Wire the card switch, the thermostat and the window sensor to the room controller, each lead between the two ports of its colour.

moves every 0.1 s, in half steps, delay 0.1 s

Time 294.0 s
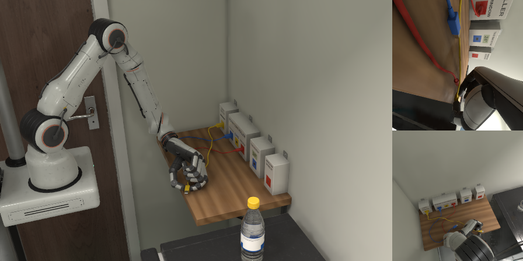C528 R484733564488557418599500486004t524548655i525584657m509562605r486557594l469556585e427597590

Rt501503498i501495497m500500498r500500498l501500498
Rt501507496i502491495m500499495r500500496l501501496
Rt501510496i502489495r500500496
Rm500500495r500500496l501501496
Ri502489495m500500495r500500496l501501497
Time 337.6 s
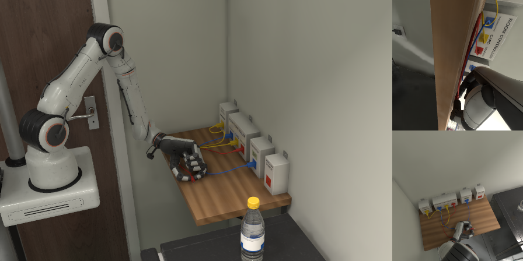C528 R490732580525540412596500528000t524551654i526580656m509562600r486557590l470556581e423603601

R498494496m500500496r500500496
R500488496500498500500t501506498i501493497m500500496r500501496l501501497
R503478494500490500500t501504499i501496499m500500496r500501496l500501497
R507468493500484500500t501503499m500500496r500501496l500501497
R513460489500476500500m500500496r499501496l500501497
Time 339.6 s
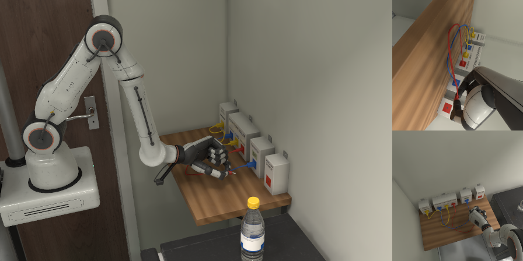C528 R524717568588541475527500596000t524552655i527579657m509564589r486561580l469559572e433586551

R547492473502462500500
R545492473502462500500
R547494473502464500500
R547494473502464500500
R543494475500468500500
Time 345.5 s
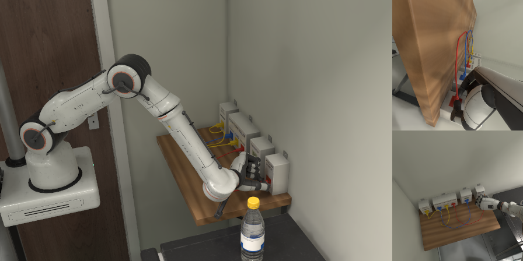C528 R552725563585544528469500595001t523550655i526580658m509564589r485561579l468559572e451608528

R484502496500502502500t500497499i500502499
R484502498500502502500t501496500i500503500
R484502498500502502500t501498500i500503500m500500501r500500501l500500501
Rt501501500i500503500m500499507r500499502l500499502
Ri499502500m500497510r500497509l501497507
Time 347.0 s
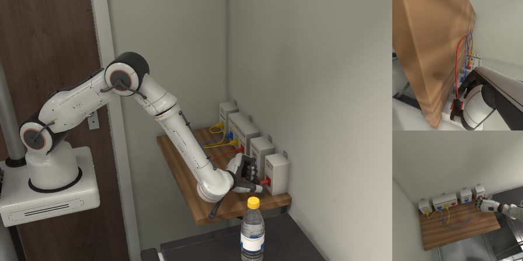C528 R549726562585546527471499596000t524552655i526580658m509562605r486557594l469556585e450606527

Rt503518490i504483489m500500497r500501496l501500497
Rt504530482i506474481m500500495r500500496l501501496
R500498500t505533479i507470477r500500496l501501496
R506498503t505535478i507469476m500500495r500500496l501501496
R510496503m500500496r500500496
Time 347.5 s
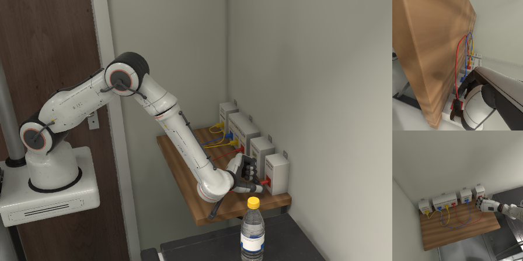C528 R549726562585546527471499596000t525551655i526579657m509562600r486557589l470557580e450606527

R513496506m500500496r500501496l500501497
R517496506m500500496r500501496l500501497
R519498506m500500496r500501496l500501497
R521498506m500500496r499501496l500501497
R523498507i507468477m500501496l500501497
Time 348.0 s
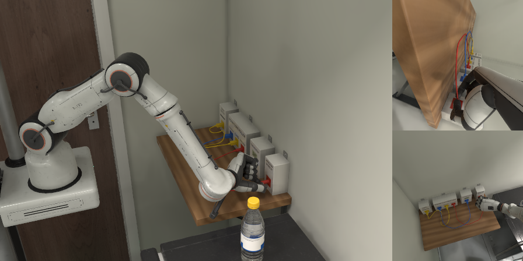C528 R550725563585546527470499596000t524552654i527579656m510562592r486558582l469559574e451606528

R525502507t506534479r499502498
R529504507
R531502510
hold
hold
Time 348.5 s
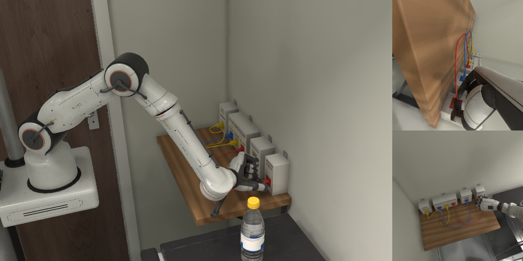C528 R551725563585546527470499595000t523552654i526579656m510563589r485560580l469559573e451607528

R524506505
hold
hold
R508510501
R504510500
R500512500
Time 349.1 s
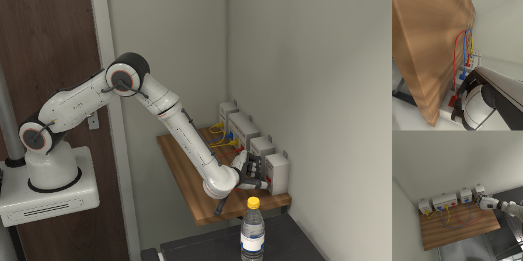C528 R553724563585546527470499595000t522553654i526579656m510563589r485560580l469559573e451607529

R496512500
R494512499
hold
R496512502
hold
R496510500t506526485i505475484r500501499
R498504498t502509496i502491496
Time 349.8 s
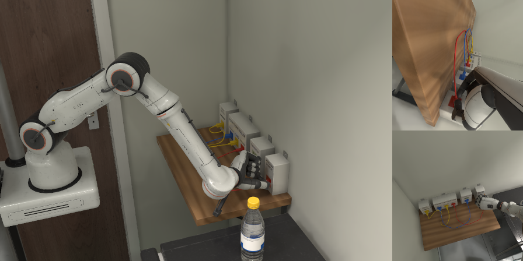C528 R553724563585546527470499596000t522553655i526579657m510563589r486560580l469559573e451606528

R500496496t500499500i500501500r500499500
R500494496t500498500r500499500
R500490498t500497500i500502500
R496482498t500497500i500503500
R488474497t500495500i499506500m500499502r500500502l500499502
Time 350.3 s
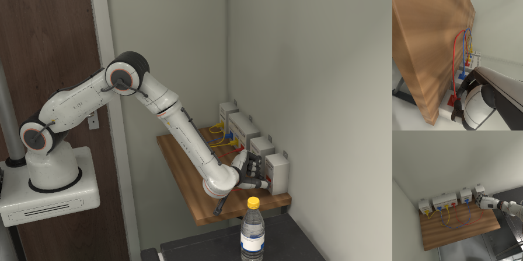C528 R553722563585546526471499596000t522551655i526581657m510563589r486559580l469559572e450605528

R479466494t501492500i498509500m500499508r500499506
R473462493t502493500m499499508r500499505l501497507
R473466493m499500509r500498509l501499504
R477476493m500500508l500499503
R486488496t501500500m500499505r500499506l501498504
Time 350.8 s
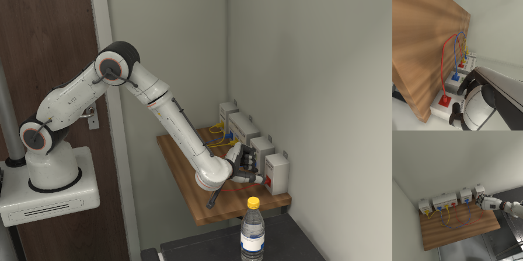C528 R547714561585546526471499596012t524542655i524590657m509562602r486557590l469557579e444597528

R494494499m500500503l501498504
Rm500500502r500500502l501499503
Rl501500502
R498498498t500498500i500502500l500501502
R495492489t499492499i499508499
R490482479i499508499
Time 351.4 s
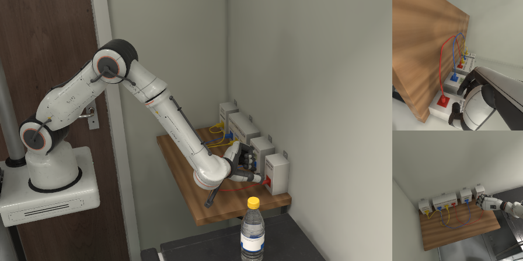C528 R546713560585546527470499596014t524542655i524592657m509561605r486557593l470555584e443597528

R488472466t499494500
R485464456
R482458446502500500500
R481454439
R480456441
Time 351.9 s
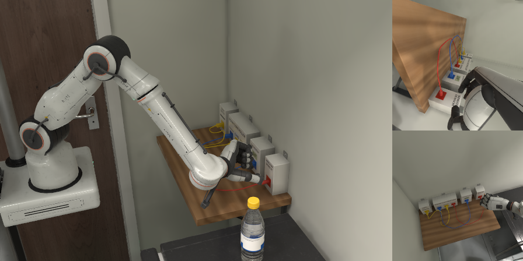C528 R543705549585546527471498596025t523534655i524599656m509561605r486557593l470556584e436591523

R484462450
R488470462
R491478475
R495488487
hold
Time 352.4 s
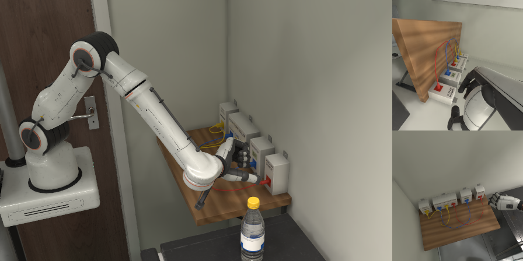C528 R539697538585546527470498596025t523534655i524599656m509561605r486557593l470556584e431589520

hold
hold
hold
hold
hold
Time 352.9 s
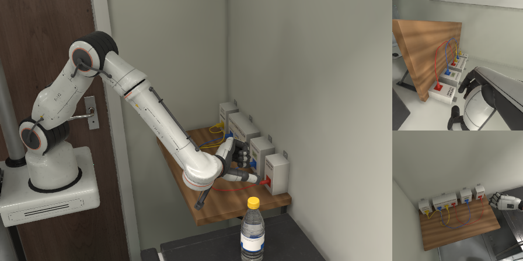C528 R539697538585546527471498596025t523534655i524599656m509561605r486557593l470556584e432589520

hold
hold
hold
hold
hold
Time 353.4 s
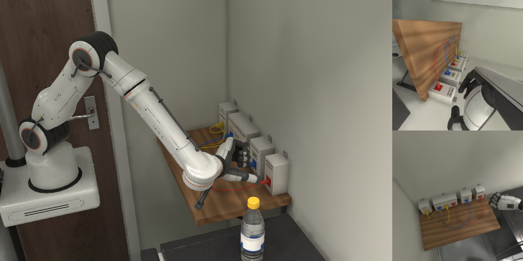C528 R539697538585546527471498596025t523534655i524599656m509561605r486557593l470556584e432589520

done
